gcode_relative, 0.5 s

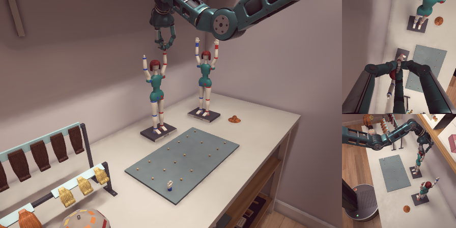R 721 -78 417, 16 -24 -96, -93 28 -22, 7, tips 0 -13 152, 9 5 152, -10 6 151. Base. Camera -10 674 596, 61 -66 -44, -74 -67 -2

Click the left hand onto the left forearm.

G91 G1 X1.0 Y0.1 Z-7.9 A0.5 B2.4 C-0.1 S0.0
M100 (thumb) 0.0 1.1 -0.4
M100 (index) 0.1 -0.9 0.0
M100 (middle) -1.0 0.0 0.8
